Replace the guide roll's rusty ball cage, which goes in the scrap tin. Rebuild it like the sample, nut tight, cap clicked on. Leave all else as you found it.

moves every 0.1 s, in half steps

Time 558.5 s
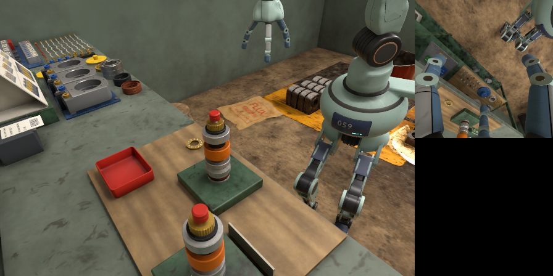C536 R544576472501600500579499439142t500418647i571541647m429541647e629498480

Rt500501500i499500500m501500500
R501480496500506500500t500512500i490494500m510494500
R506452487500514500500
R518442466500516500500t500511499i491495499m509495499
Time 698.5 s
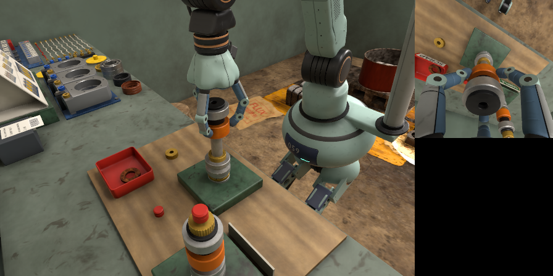C536 R500575368500600500556500417051t500467646i528517646m470517646e559504431

hold
hold
R499512502
R499528502
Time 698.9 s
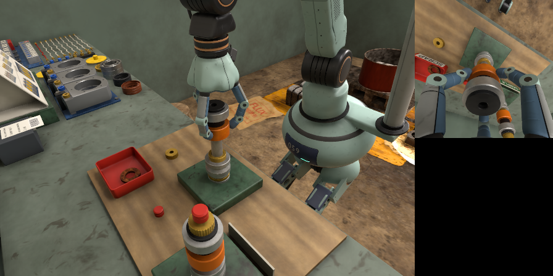C536 R500578368500600500556500417051t500467646i528517646m470517646e559504431

R502536501
R502534501
R502534501
R499534502
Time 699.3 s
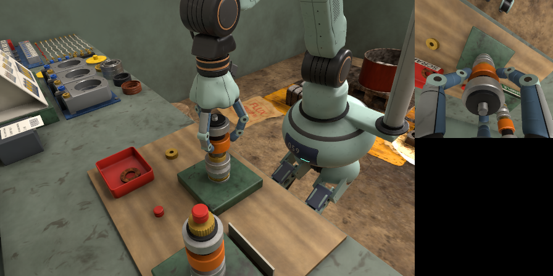C536 R500586368500600500556500417051t500467646i528517646m470517646e558505430

R499528502
R502520501
R502510501m526482487
hold
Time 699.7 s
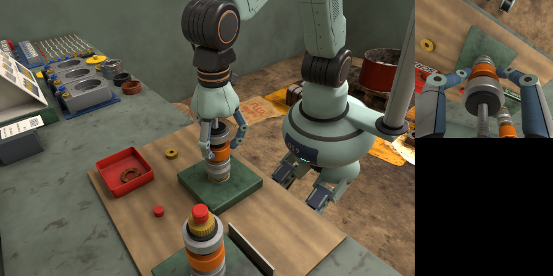C536 R500590368500600500556500417051t500467646i528517646m470517646e557505429

hold
R500498500t500517494i481488492m520486491
Rt500506499i493496498m507495498
Rt500499500i501501500m499501500
Rt500497500i503502500m497502500
Rt500495500i504502500m496502500
Rt500491500i508504500m493504500
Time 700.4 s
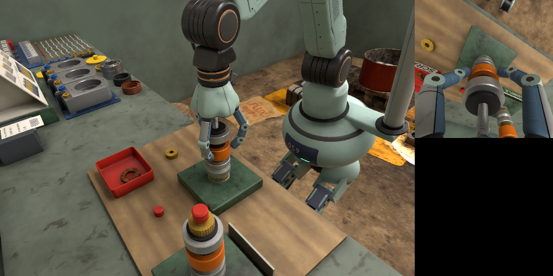C536 R500590368500600500556500417059t500462647i532519646m466519647e557505429

Rt500493500m495503500
Rt500496500i505502500m497502500
hold
hold
R500466500
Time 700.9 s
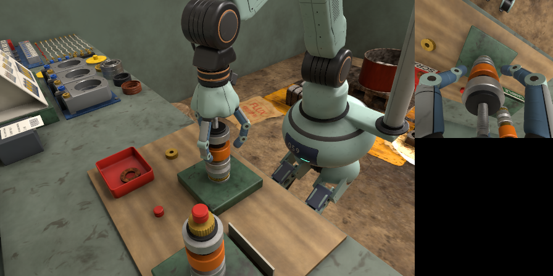C536 R500590368500600500556500417070t500457647i537521646m462522647e557505429

R500430500
R501408503
R499406502500498500500
R491428508500494500500
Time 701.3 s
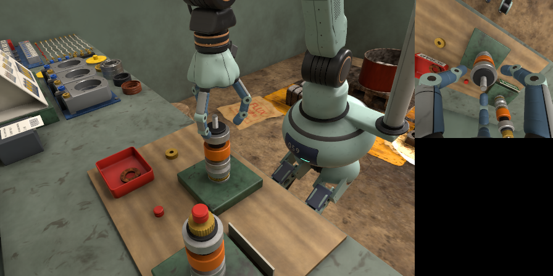C536 R500572368499600500557500418070t500457647i537521646m462522647e559504431

R480458514500488500500
R468504527501478498500
R458542537503470499500
R452568543502468501500
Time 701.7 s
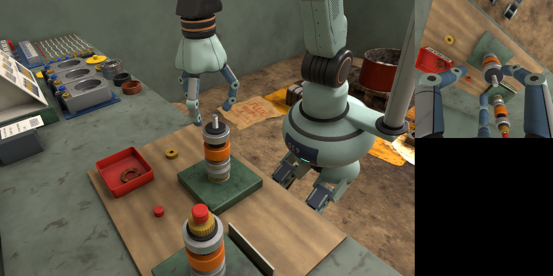C536 R495570373500600500566500425070t500457647i537521646m462522647e557504432

R449576544499466502500
R451576545499466502500
R451576545502466501500
R449578544502464501500
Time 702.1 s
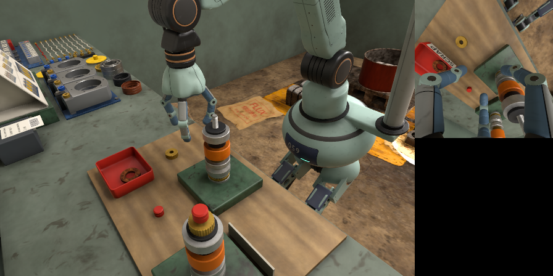C536 R483588383500600500585500447070t500457647i537521646m462522647e552507432

R449576544499466502500
R451576545499466502500
R451576545502466501500
R456566538502470501500
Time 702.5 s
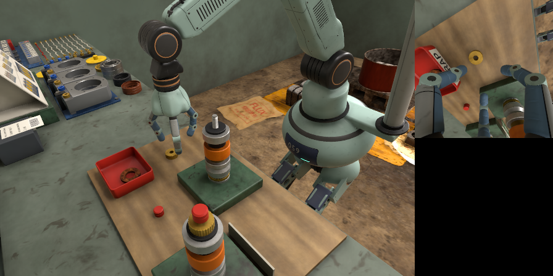C536 R472605393501600500595499470070t500457647i537521646m462522647e543511431

R464552530499476502500
R482530517499486502500
R496510507
hold
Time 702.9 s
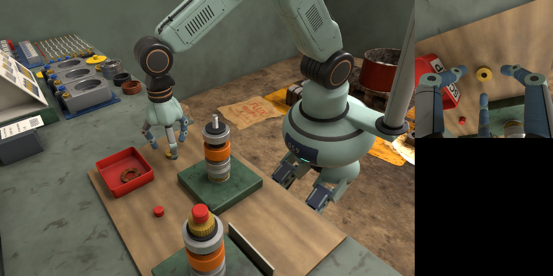C536 R467612397500600500598500482070t500457647i537521646m462522647e539514431

hold
hold
R499512502t500505500i496498500m504498500
R499526504
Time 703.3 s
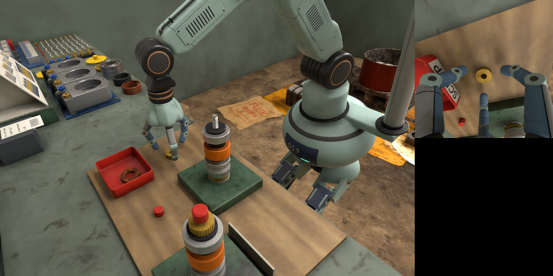C536 R467614398500600500598500481067t500459647i536521646m464521647e539514431

R499526502t500505500m504498500
R500520500t500505500i496498500m504497500
R500510500t500505500i496498500m504497500
Rt500505500i496498500m504497500
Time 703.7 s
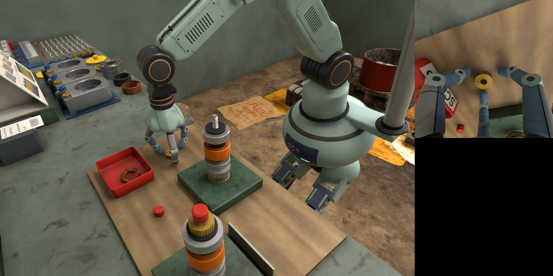C536 R467617398500600500598500481056t500465647i532518646m468518647e537516431

Rt500505500i496498500m505498500
Rt500505500i496498500m505498500
Rt500505500i496498500m505498500
Rt500505500i496498500m504497500
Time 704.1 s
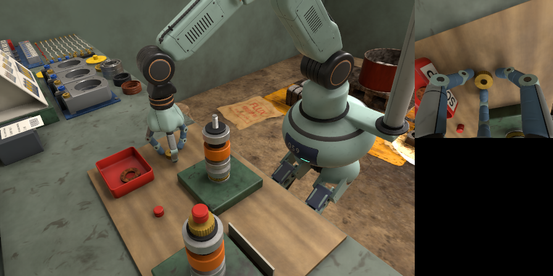C536 R467617398500600500598500481045t500471647i527516646m474516647e537515431

Rt500505500i496498500m504497500
Rt500505500i497498500m504497500
Rt500505500i497498500m505498500
Rt500505500i497498500m505498500
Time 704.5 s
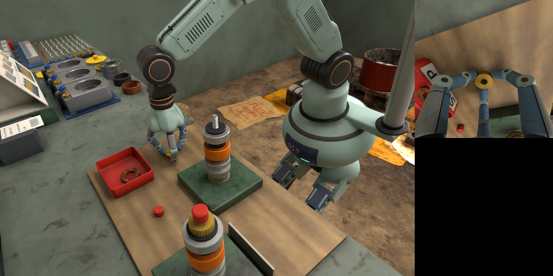C536 R467617398500600500598500481035t500477647i524514646m478513647e537515431

Rt500501500i497498501m501500500
Rt500499499i497498500
Ri496498500
Rt500505498i496498498m505496498
Rt500513496i487492494m515491493
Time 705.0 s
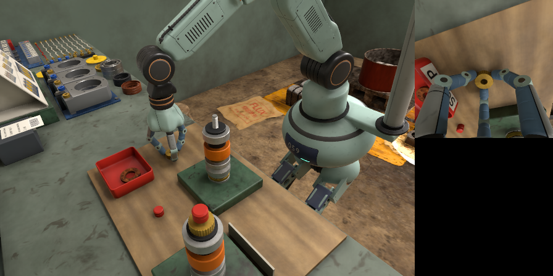C536 R467617398500600500598500481033t500476646i521512647m478513647e537515431

Rt500519492i479488488m523486487
Rt500520491i476486486m525485485
Rm524485486
hold
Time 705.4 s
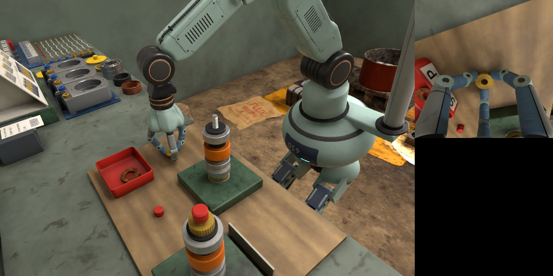C536 R467617398500600500598500481029t500479646i520511646m480513646e537516431

Ri477487487
hold
hold
R502466501500496500500
R503428499500490500500
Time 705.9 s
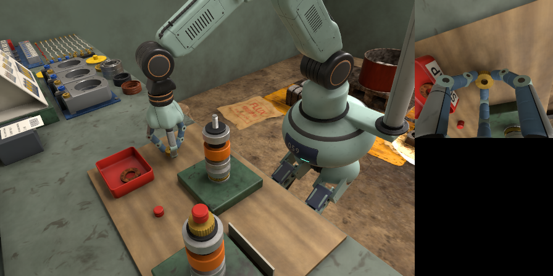C536 R467612398500600500599500483029t500479646i520511646m480513646e538515431

R509406492500482500500
R516402484500478500500
R528404474500474500500
R539408465500472500500
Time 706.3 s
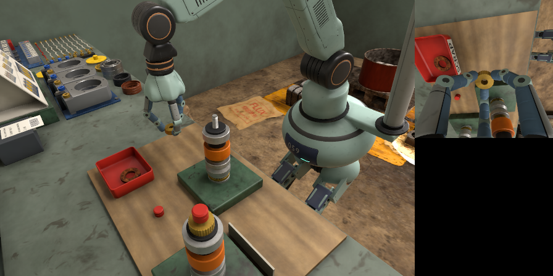C536 R472592393499600499600501501029t500479646i520511646m480513646e546509433

R549416455501474498500i476488487m523485487
R555424451501476498500
R558430446500474500500
R561430445500474500500
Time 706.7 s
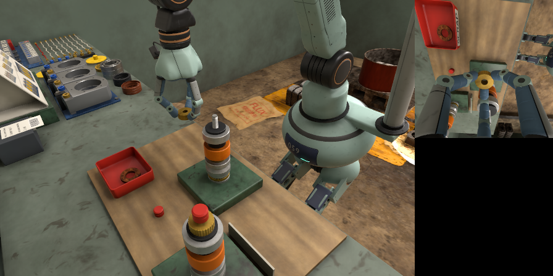C536 R482577384499600500598501518029t500479646i520512646m480513646e554506433

R561432445501476498500
R560436446501476498500
R555444449498476499500
R548458457498480499500
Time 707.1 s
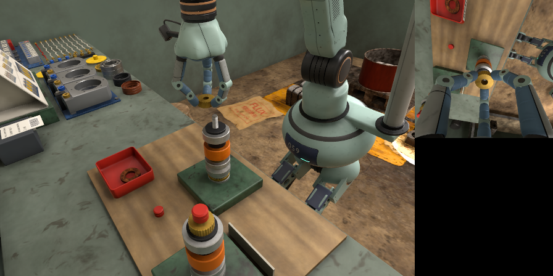C536 R495563372499600500593501536029t500479646i520512646m480513646e558504432

R533490471501484498500
R518520483501488498500
R504522493
R501508498498498499500
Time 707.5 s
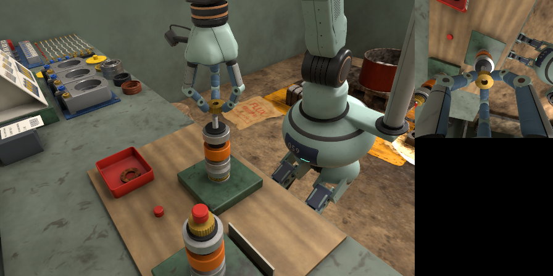C536 R500564368500600500590500544029t500479646i520512646m480513646e559504431

R500500500
hold
hold
R496510501
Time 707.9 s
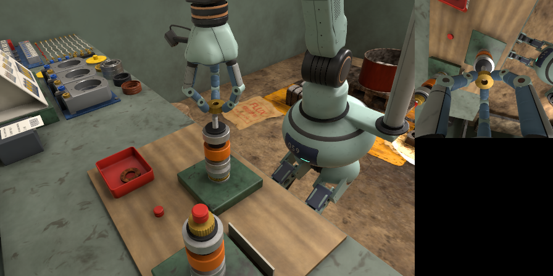C536 R500564368500600499590500544029t500479646i520512646m480513646e559504431

R494522500
R496526499
R498524499t500520490i477489487m524486487
R500526500
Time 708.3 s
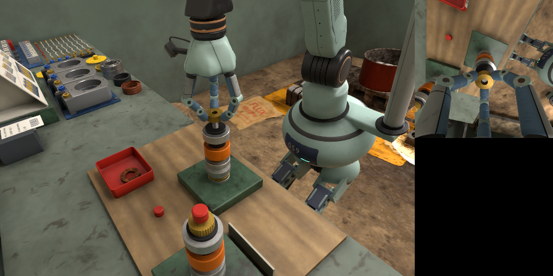C536 R499569368500600499590500544029t500479646i520512646m480513646e559504431

R502526501
R502514501
R500504500
hold
hold
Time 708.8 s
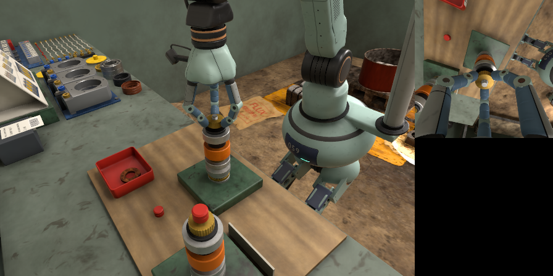C536 R499573368500600499590500544029t500480646i519512646m480513646e559504431

R500500500500518500500t500518491i478489488m523486487
R501500503500542500500
R501500503500570500500i479489489m522486488
R501500503500592500500
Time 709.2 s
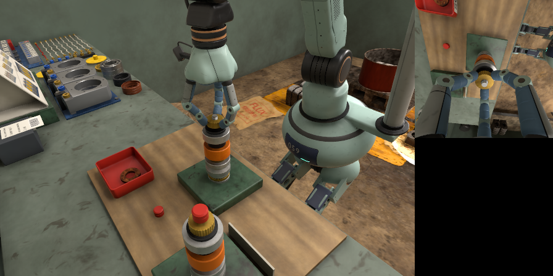C536 R499573368500600499599500516029t500480646i519512646m480513646e559504431

R501500503501604498500
R501500503501606498500
R501500503500606500500
R501500503500606500500t500517492i478490489m521486489
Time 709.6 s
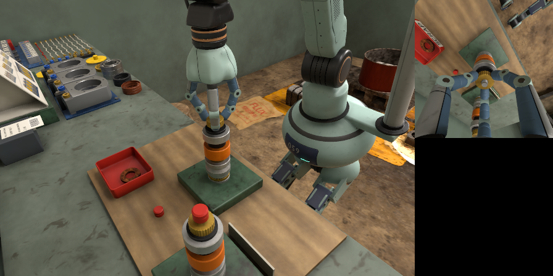C536 R499573368500600500587500450029t500480646i520512646m480514646e559504431

R501500503498604499500
R502500501498604499500
R502500501500606500500m522486488
R502500501500606500500
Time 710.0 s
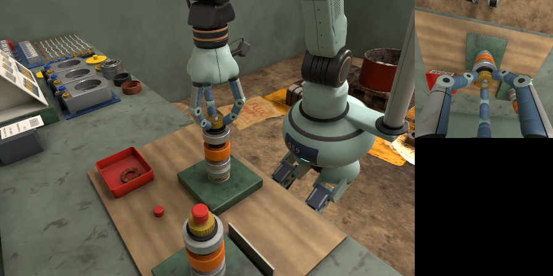C536 R499573368500600500517500401029t500480646i519513646m480514647e559504431

R502500501500608500500
R502500501498606499500
R500500500498606499500
R500500500498606499500
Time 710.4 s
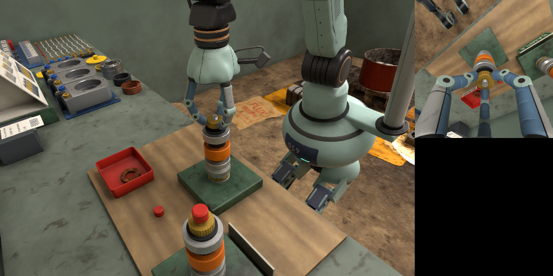C536 R500573368500600500450500413029t500480646i520513646m480514647e559504431

R501500498500606500500
R501500498500606500500
R500500500498604499500
R500500500498606499500
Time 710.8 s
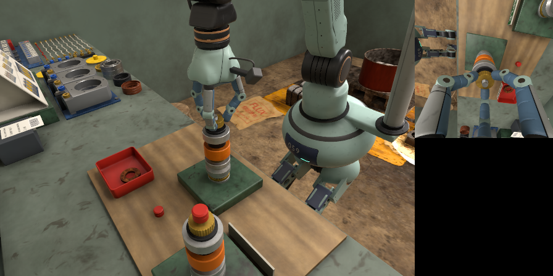C536 R500573368500600500401500484029t500480646i520513646m480514647e559504431

R498500499500606500500
R498500499500606500500t501516492i478491489m521485488
R498500499498606499500
R497500501498604499500t501516492i477490488
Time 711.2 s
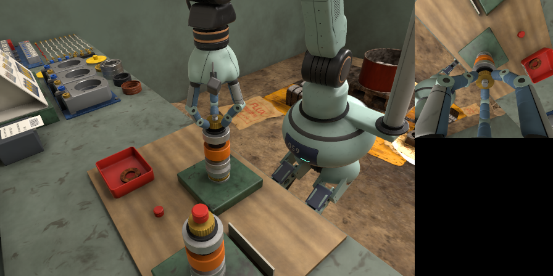C536 R500573367500600500413500550029t500480646i520512646m480514647e559504431

R497500501500608500500
R497500501500606500500
R499500502500604500500
R499500502498606499500
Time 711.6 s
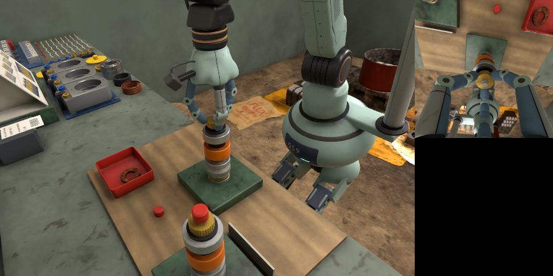C536 R499573367500600500484500599029t500480646i520512646m480513647e558505430

R499500502498606499500
R499500502500596500500
R499500502500562500500
R501500503500522500500
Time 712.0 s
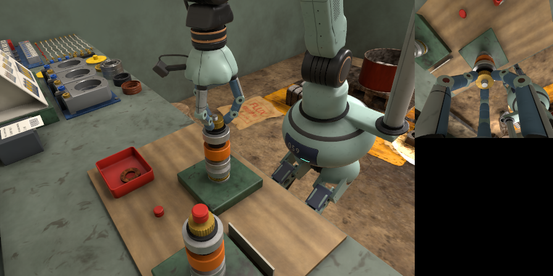C536 R499573367500600500547500588029t500480646i520512646m480513647e558505430

hold
hold
R500500500500500500500
hold
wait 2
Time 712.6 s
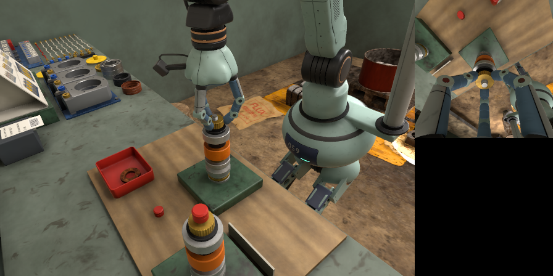C536 R499573367500600500549500587029t500480646i520512646m480513647e558505430

R502500501500484500500t501515493i481492491m518489490
R502500501500464500500t500506498i492497497m508495497
R502500501502434501500t500499500i501500500m500501500
R502500501502406501500t500497500i503501500m498502500
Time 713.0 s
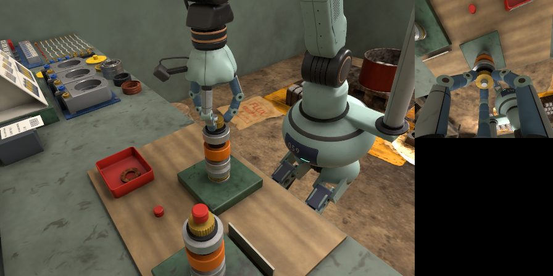C536 R499573367500600500514500599032t500478646i521513646m478513647e558505430

R499502502500394500500t500496500i504502500m497503500
R499502502500394500500t500493500i505502500m495503500
R500500500500394500500t500493500m496501500
R500498500500392500500t500496500m498500500
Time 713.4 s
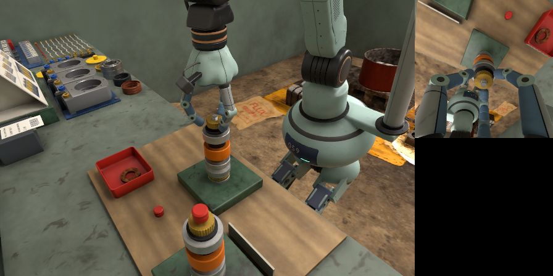C536 R499573368500600500448500585043t500471646i525515646m475516647e558505430

R500500500500390500500i501500500
R500500500500392500500
R500500500500394500500
R500500500500394500500
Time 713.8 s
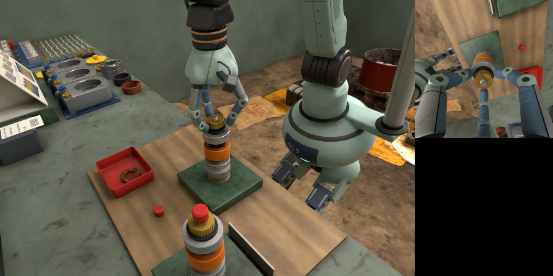C536 R499573368500600500402500520044t500470646i526515647m474516647e558505430

R500500500502392501500
R500500500502392501500
R500500500500392500500
R500500500500394500500
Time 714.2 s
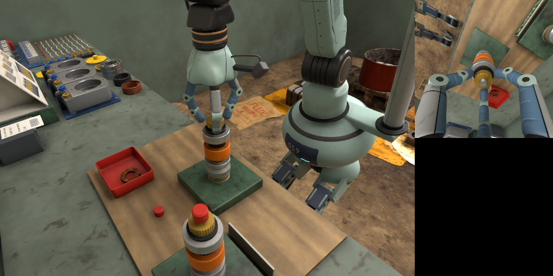C536 R499573368500600500418500443044t500470646i526515647m474516647e558504430

R500500500500392500500
R500500500500394500500
R500500500502390501500
R500500500502394501500
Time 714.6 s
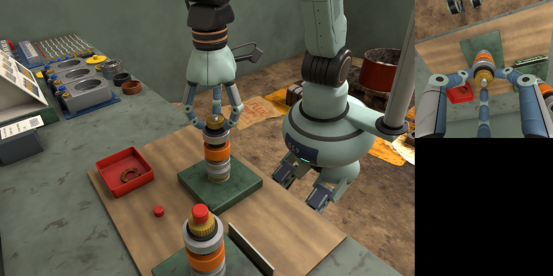C536 R499573368500600500494500400044t500470646i526515647m474516647e559504431

R500500500500392500500
R500500500500390500500
R500500500500392500500
R500500500500392500500
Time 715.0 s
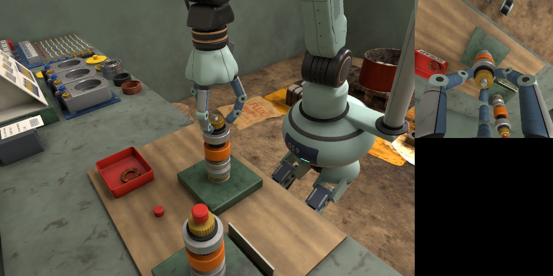C536 R499573368500600500560500420044t500470646i526515647m474516647e559504431

R499500502502392501500
R502500501501394503500
R502500501500394500500
R500498500500390500500
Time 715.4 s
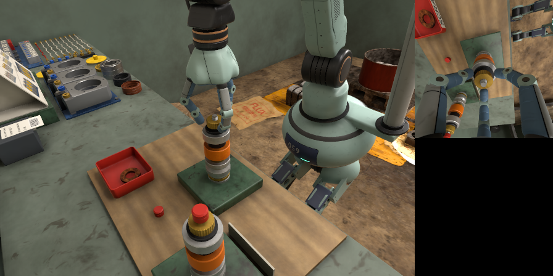C536 R500573368500600500599500488044t500470646i526515647m474516647e559504431

R498500499500390500500
R500500500500400500500
R500500500500438500500
hold
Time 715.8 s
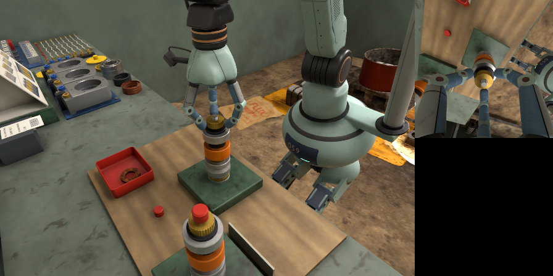C536 R499573368500600500585500553044t500470646i526515647m474516647e559504431

R500500500
R500500500500500500500
hold
Rt500505500i496498500m505497500
R500500500500506500500
R500500500500512500500t500505500i496498500m505497500
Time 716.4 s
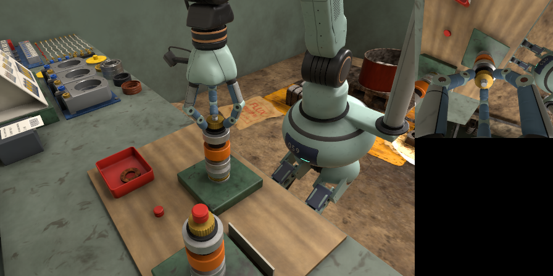C536 R499573368500600500585500553038t500473646i524514647m477514647e559504431

R500500500500516500500t500505500i496497500m505497500
R500500500500520500500t500505500i496497500m505497499
R500500500500522500500t500500501i496497500m500499499
R500500500500524500500t500504498i495498498m506495497
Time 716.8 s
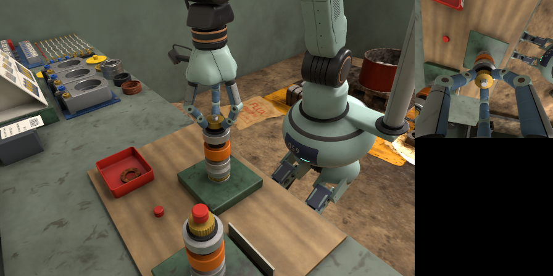C536 R499573368500600500593500538033t500476647i522511647m479513647e559504431

R500500500500534500500t500510495i486494493m514490493
R500500500500552500500t500513494i484493492m517489492
R500500500500578500500
R500500500500598500500
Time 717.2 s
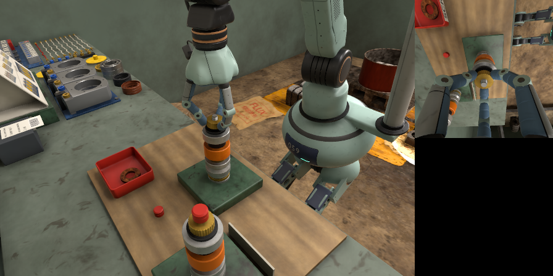C536 R499573368500600500600500501029t500478646i520510646m481512646e559504431

R500500500500608500500t500512495i484493492m516489492
R500500500500612500500t500514494i481492491m518488490
R500500500500612500500t500516493i479491489m520487489
R500500500500608500500i478491489m521486488
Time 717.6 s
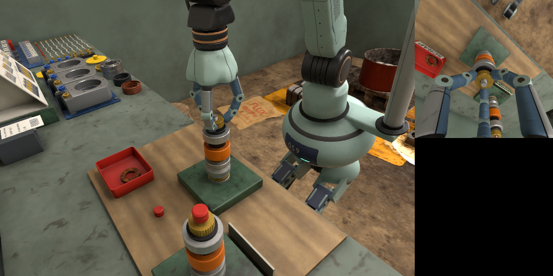C536 R499573368500600500562500421029t500478646i520510646m481512646e559504431

R500500500498610499500t500516492
R500498500498610499500
R500498500500612500500
R500500500500610500500
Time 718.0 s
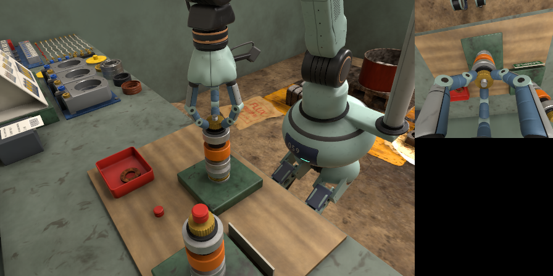C536 R499573368500600500485500401029t500478646i520511646m481512646e559504431

R500500500500610500500
R500498500498612499500
R500498500498612499500
R500498500498612499500
